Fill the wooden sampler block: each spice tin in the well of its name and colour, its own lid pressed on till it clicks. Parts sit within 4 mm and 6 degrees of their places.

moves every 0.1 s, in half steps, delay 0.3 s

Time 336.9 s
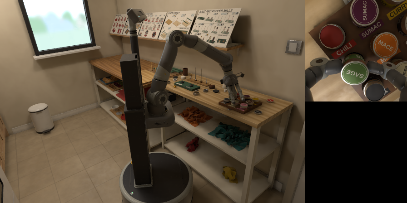C525 R635659589525596492493493400039t500466657i530627655m500528660r470626655e530547581

R502506501500504513500
R502506501500506513500
R504506499499506509500
R504506499498506507500
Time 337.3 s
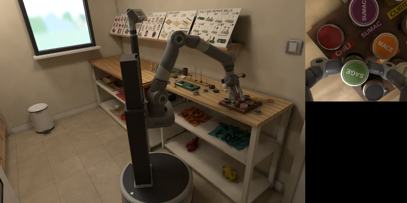C525 R635659589518598491492492401039t500466657i530626655m500528660r470626655e534549582

R500508500497506505500
R500508500497504503500
R500508500499502502500
R499506502
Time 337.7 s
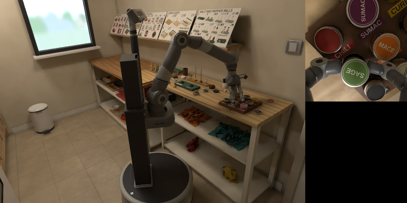C525 R636661589512599489487491401039t500466657i530626655m500528660r470626655e538552584

hold
R497504503
hold
hold
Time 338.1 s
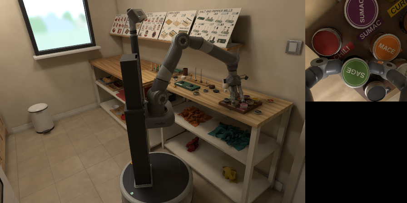C525 R636661589510599489487490401038t500466657i530626655m500528660r470626655e539552585

R499498502
R501494502499500496500
R502492501498504488500
R501490498496510480500
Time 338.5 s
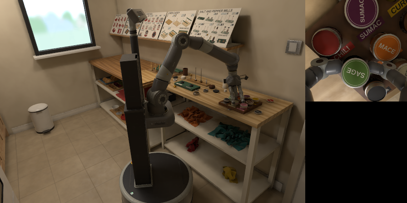C525 R636661589510599489487490401038t500466657i530626655m500528661r470626655e539552585

R501492496494512475500
R499494498492510475500
R500496500495506485500
R500498500498502494500
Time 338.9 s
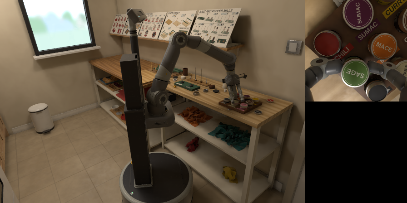C525 R637660589523596485480490403038t500466657i530626655m500528661r470626655e533550585

hold
R500500500
hold
R500498500500500506500
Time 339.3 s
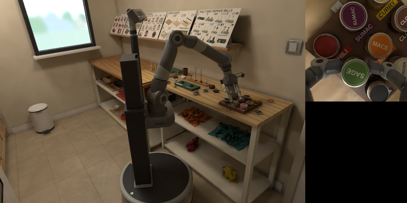C525 R637659588529594482476489404038t500466657i530626655m500528661r470626655e530548585

R500498500502500514500
R501500502503500511500
R500502500502500508500
hold
R502502499
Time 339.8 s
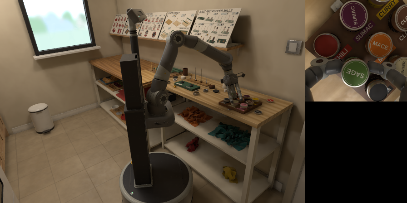C525 R637659588524595483477488403038t500466657i530626655m500528661r470626655e532549586

R502504499
hold
R500504500
R500506500499500498500
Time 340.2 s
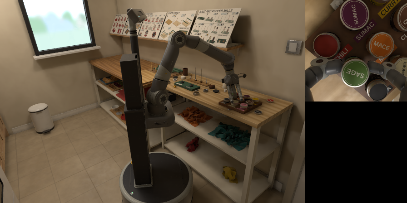C525 R637659589521596484477489403038t500466657i530626655m500528661r470626655e534550586

R500508500498500494500
R498508499497500490500
R496506499498500486500
R496506501498500486500
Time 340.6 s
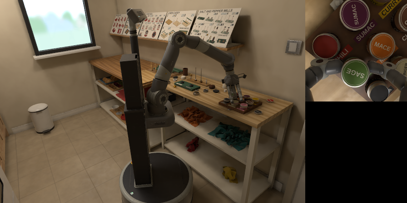C525 R637661589522596483477488403038t500466657i530626655m500528661r470626655e534550586

hold
R498502501499500498500
R500500500
hold
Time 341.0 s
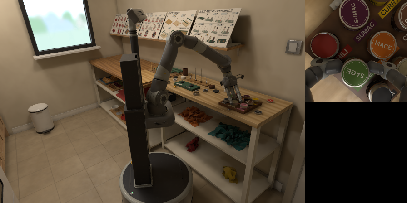C525 R637662588530594482476489404038t500466657i530626655m500528661r470626655e531549586

hold
Rt500504499m500493498
R500500500t500501500m500498500
Rt500499500m500501500
Rt500497500m500502499
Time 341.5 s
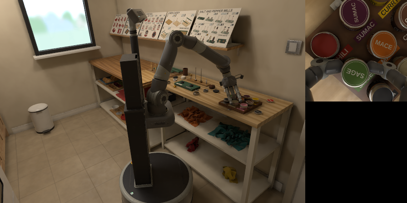C525 R637662589531593482476489404038t500466657i530626655m500528661r470626655e530549587

Rt500496501m500503499
Rt500495503m500506500
Rt500494506i500499501m500507503r500499501
Rt500494506m500505503
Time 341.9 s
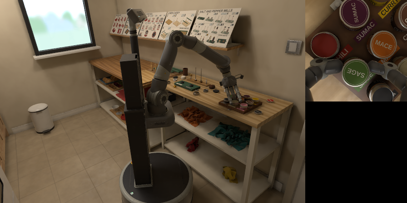C525 R637662589531593482476489404042t500465657i530626655m500530661r470626655e530549587

Rt500495506
Rt500495504i500499501r500500501
R501506502t500496502r500500501
Rt500496500
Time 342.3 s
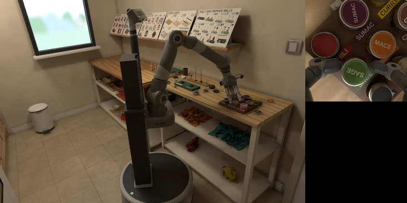C525 R636661588531593482476489404051t500462660i530626656m500537663r470625656e530549586

R502506501t500496499
Rt500496499
R500500500t500496499
R500498500
